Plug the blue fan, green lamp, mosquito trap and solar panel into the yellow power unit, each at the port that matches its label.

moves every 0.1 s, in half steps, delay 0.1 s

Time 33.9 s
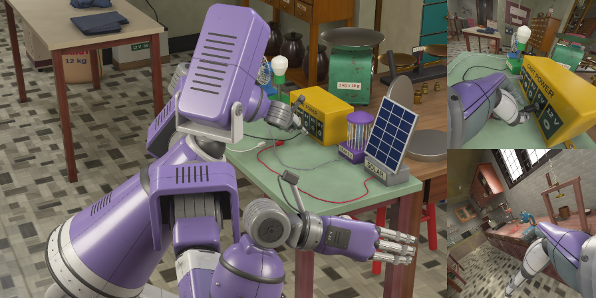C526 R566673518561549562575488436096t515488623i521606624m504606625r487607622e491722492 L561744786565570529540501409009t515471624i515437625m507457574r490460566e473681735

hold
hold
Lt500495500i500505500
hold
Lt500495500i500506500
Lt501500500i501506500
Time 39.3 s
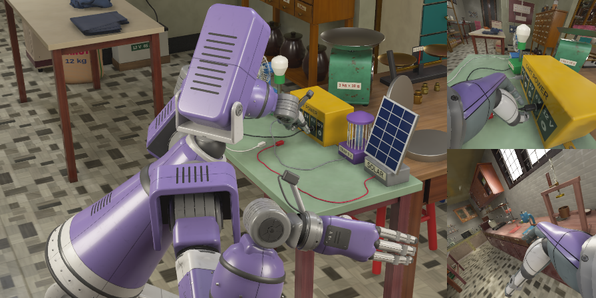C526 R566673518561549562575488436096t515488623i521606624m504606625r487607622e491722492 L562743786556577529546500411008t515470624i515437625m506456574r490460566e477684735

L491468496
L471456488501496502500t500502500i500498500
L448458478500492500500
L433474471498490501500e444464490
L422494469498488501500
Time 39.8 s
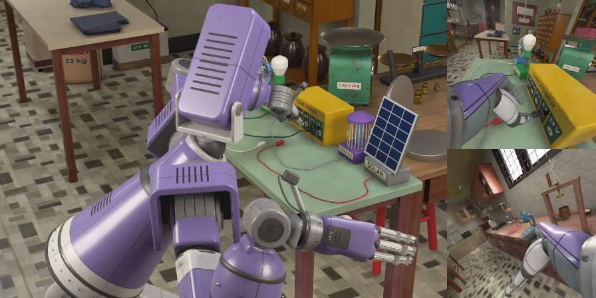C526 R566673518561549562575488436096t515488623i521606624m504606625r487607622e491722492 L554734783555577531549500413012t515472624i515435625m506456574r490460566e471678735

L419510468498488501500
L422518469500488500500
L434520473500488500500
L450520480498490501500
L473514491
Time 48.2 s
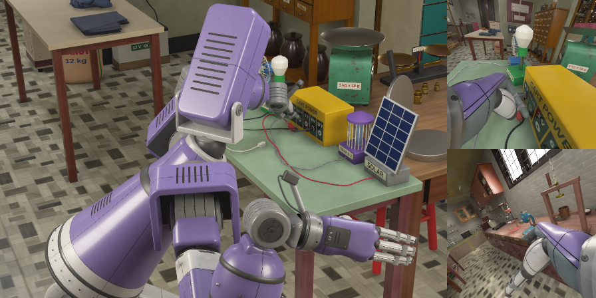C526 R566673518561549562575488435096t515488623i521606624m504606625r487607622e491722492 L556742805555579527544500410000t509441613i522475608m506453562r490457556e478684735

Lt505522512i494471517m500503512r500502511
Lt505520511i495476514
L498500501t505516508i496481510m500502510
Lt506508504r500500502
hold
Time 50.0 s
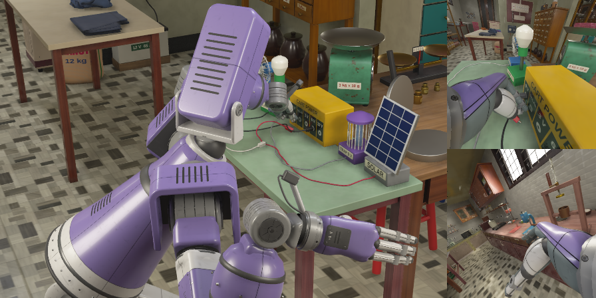C526 R566673518561549562575488436096t515488623i521606624m504606625r487607622e491722492 L556742806555579527544500410000t508453622i520455624m506456574r490460566e477684735

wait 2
Lt503504501
hold
Lt502504501
Lt502503501i501496501
Lt502502501i501497501m500500499r500500499
Lt502500500i502499501m500500498r500500498
L497496499502504503500t502502500i501497501r500500499
L493488497506512506500t502510502i500491503m500501500
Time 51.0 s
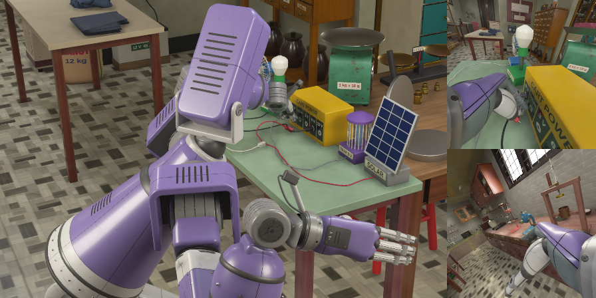C526 R566673518561549562575488436096t515488623i521606624m504606625r487607622e491722492 L556742806555579527544500410000t509454622i521453624m506456573r490460565e477684735

L487480494509522511500t502517502i499482503m500500502r500500502
L481476493511528514500t502517501i499481502
L479478492515530517500t501511500i498486500
L479482492515532517500t502505500i498493498
L481486493515532517500t502502501i498497499
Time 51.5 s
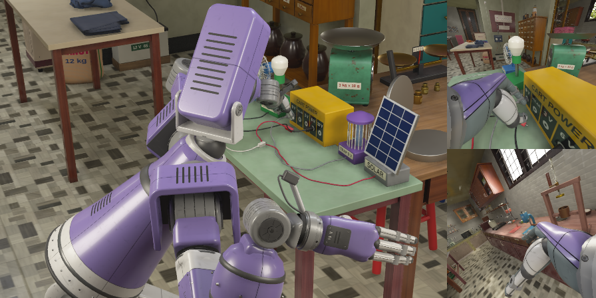C526 R566673518561549562575488436096t515488623i521606624m504606625r487607622e491722492 L552738804551582524525513404010t511472623i520437627m506456574r490460566e471678735

L482490494512532516500i498499500
L484492493512532516500t501500501i498500500
L484494493515532517500
L487496494515532517500t501499500i499500499
L491498496515532517500
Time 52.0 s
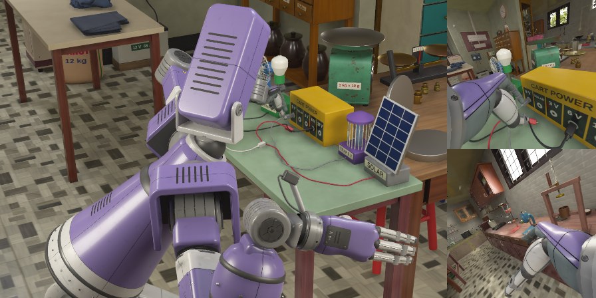C526 R566673518561549562575488436096t515488623i521606624m504606625r487607622e491722492 L548735802545587521493527404014t513474624i517433626m506456574r490460566e465670732

L493498497515532517500i499500500
L493498497513532518500t501500500
L494498499512530516500i499500500e493496497
L497498499510526513500
L497498499507516507500
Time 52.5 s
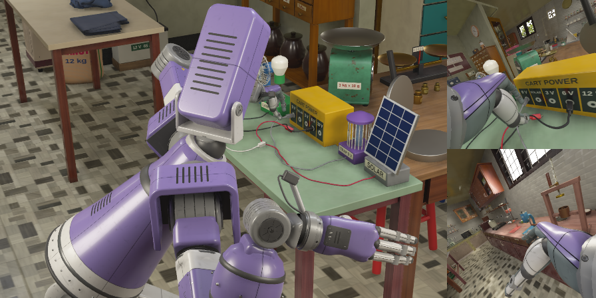C526 R566673518561549562575488436096t515488623i521606624m504606625r487607622e491722492 L545735801537591521461535415013t514473624i516433626m506456574r490460566e463667731

hold
L500500500500502500500
hold
L502502499500500500500
hold
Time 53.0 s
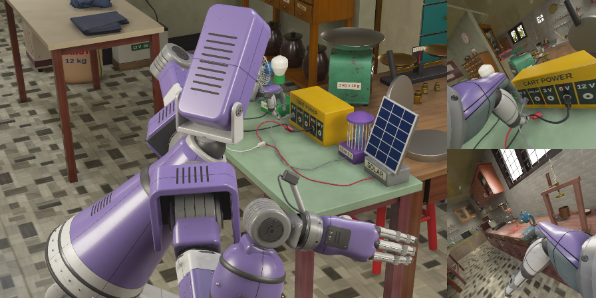C526 R566673518561549562575488436096t515488623i521606624m504606625r487607622e491722492 L545734801536591521453537420013t515473624i515433625m506456574r490460566e463667731

hold
L504508502e498516504
L509522506503500501500e498534508
L515538509e507546512
L518548510503500501500e516546511
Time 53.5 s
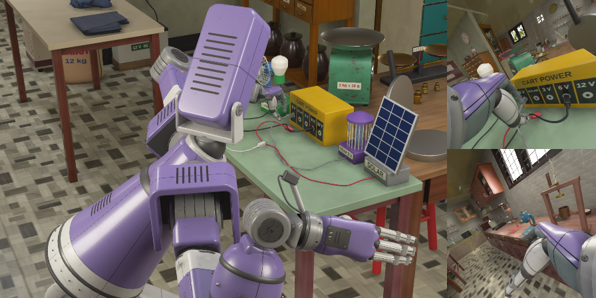C526 R566673518561549562575488436096t515488623i521606624m504606625r487607622e491722492 L546737802535591521453537420013t515473624i515433625m506456574r490460566e463670732

L520548509504500500500e518548510
L516540507e517540508
L511528507503500501500e512528504
L506518506
L504510502
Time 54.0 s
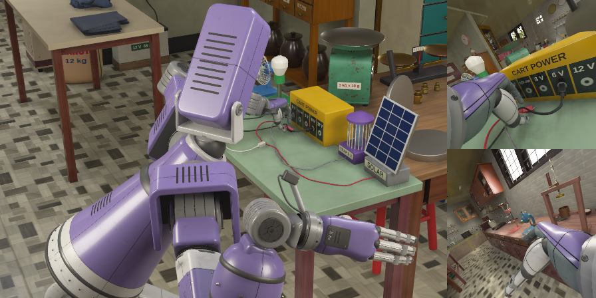C526 R566673518561549562575488436096t515488623i521606624m504606625r487607622e491722492 L550748804535591524453539421013t515473624i515433625m506456574r490460566e467681734

hold
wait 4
L498500501
hold
hold
Li500501500
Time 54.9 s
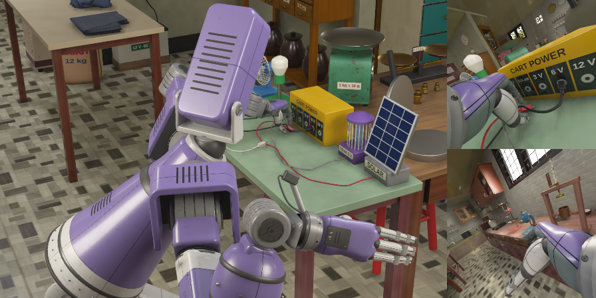C526 R566673518561549562575488436096t515488623i521606624m504606625r487607622e491722492 L550749804535591524453539421013t515473624i515433625m506456574r490460566e468682734

Lt500496500i500505500
hold
Lt500496500i500505500
Lt500497500i500506500
Lt500497500
Lt500497500i501506500
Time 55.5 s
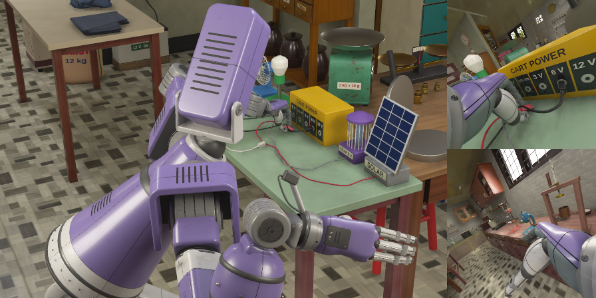C526 R566673518561549562575488436096t515488623i521606624m504606625r487607622e491722492 L550749804535591524453539421005t515468624i516441626m506456574r490460566e468682734

Lt500501500i500502499
Lt501494498i502508497m500500499r500500499
Lt501487496i502513495m500500497r500500497
Lt502483494i503515494
Lt502484495m500500497r500500497
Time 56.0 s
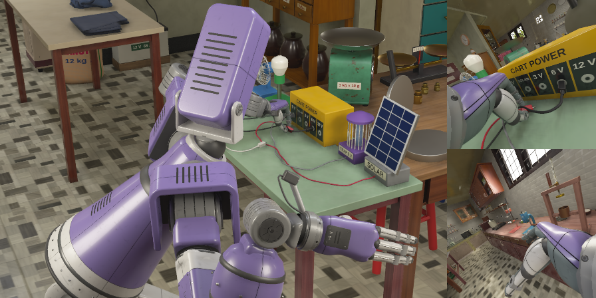C526 R566673518561549562575488436096t515488623i521606624m504606625r487607622e491722492 L550749804535591524453539421002t515467624i516444625m506456572r490460564e468682734

Li503515494m500500497r500500497
L500500500498494497500m500500497r500500497
L499498498493486493500m500500497r500500497
L499496498490478487500
L497492499486472485500m500500497r500499497
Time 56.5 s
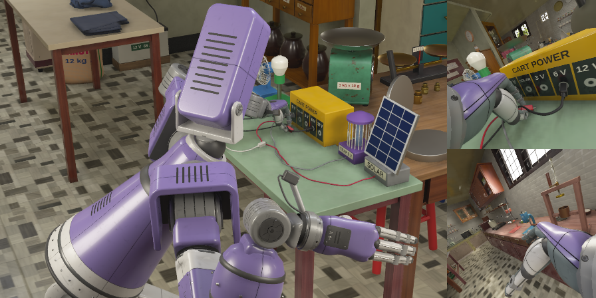C526 R566673518561549562575488436096t515488623i521606624m504606625r487607622e491722492 L550749804537590524460538417001t515466624i518444625m506456568r490460560e467682734

L497492499484470482500
L496490498484470482500t503485495m500500497r500499498
L498490497485470483500t502485495i501516493m500500497r500499499
L498490497485470483500
L499490498484468482500
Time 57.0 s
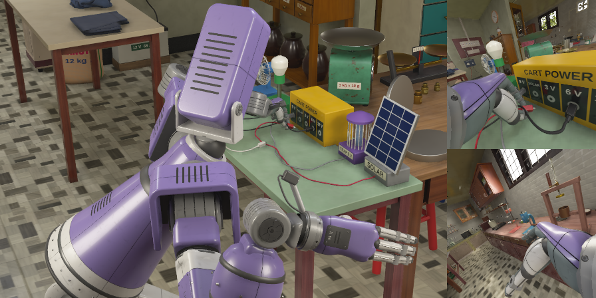C526 R566673518561549562575488436096t515488623i521606624m504606625r487607622e491722492 L550746804545587522490529405001t515466624i518444625m506456563r490458557e467682734

L500490500484468482500m500499499r500499499
L503490498484470482500
L503492498485470483500
L504492500485468483500
L504494500484468482500
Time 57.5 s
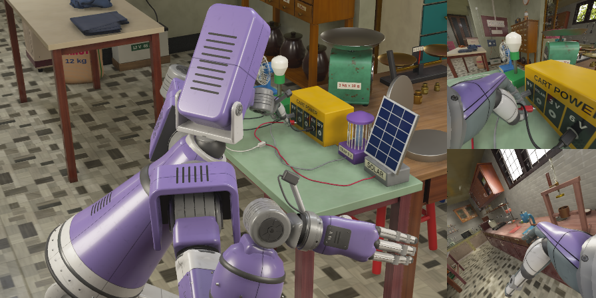C526 R566673518561549562575488436096t515488623i521606624m504606625r487607622e491722492 L550743803552582524523514404002t514466624i518444625m506455562r490457556e468683735

L501496502486472485500
L501498502487476487500
L502500499492484491500
hold
L500500500
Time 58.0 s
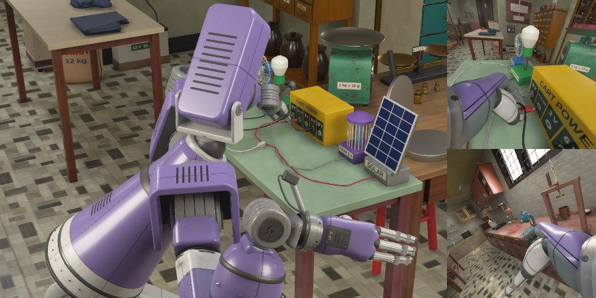C526 R566673518561549562575488436096t515488623i521606624m504606625r487607622e491722492 L551743803556578527543500410002t514466624i518444625m506455562r490457556e471684735

hold
hold
L503500501498494501500
L504500500498482504500
L509502499497474507500
L510502501497472507500
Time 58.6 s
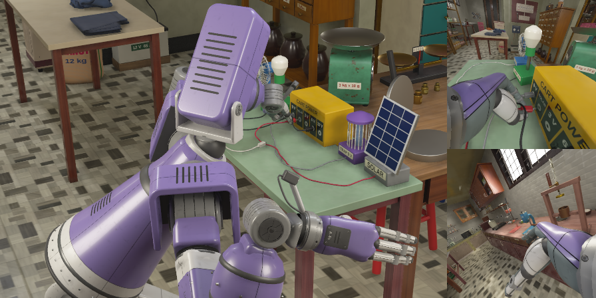C526 R566673518561549562575488436096t515488623i521606624m504606625r487607622e491722492 L552743804553579531550500414002t514466624i518444625m506455562r490457556e473685735

L509502504498480504500
L509500504499490503500
L509500504
L509500504
L508500502
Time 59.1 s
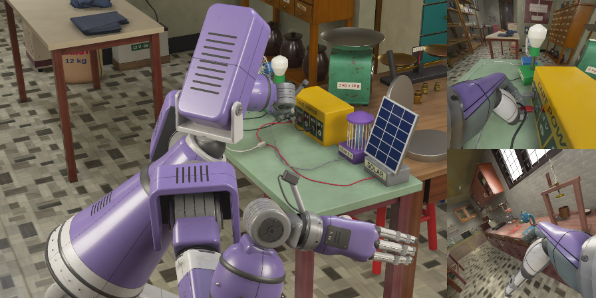C526 R566673518561549562575488436096t515488623i521606624m504606625r487607622e491722492 L554743805546581536561501420002t513466624i518444625m506455562r490457556e481687735

L508500502
L509500504501498497500
L511500503501494497500
L510500501500492500500
L509502499
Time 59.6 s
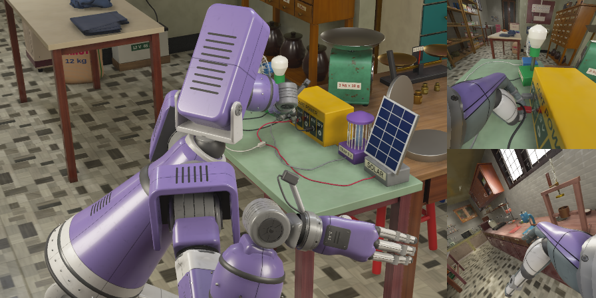C526 R566673518561549562575488436096t515488623i521606624m504606625r487607622e491722492 L555743805545581537563501423001t511465623i518444625m506455562r490457556e483688735

hold
hold
L507502500502496496500
L508502497503490493500
L510502496503490493500
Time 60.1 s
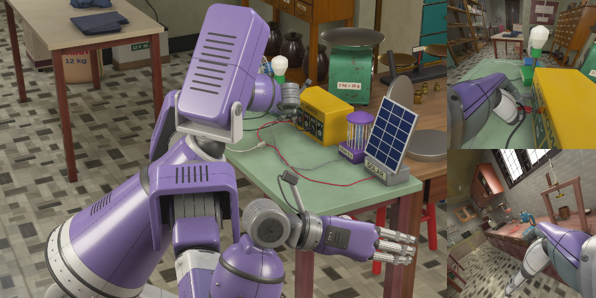C526 R566673518561549562575488436096t515488623i521606624m504606625r487607622e491722492 L555743805544580540566501425000t510465623i518444625m506455562r490457556e484689735

L512502500501492497500
hold
hold
hold
L504502500
L500502500
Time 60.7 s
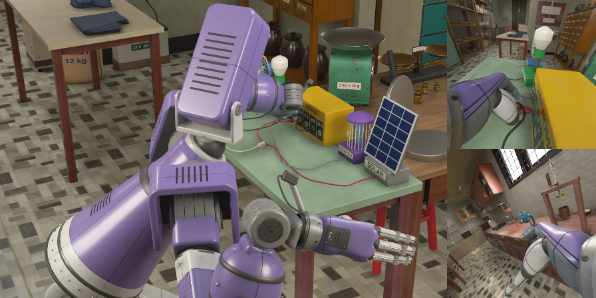C526 R566673518561549562575488436096t515488623i521606624m504606625r487607622e491722492 L555743805543579543570500429000t510464623i518444625m506455562r490457556e486689735

L501502502
L504500502
L507500503
L509502504500498500500
hold
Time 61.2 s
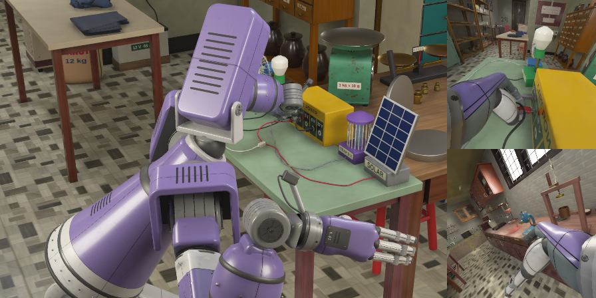C526 R566673518561549562575488436096t515488623i521606624m504606625r487607622e491722492 L555743805543579543570500429000t510464623i518444625m506455562r490457556e486689735

hold
hold
L502504499507500489500
L497506495512498481500
L498506497509498485500
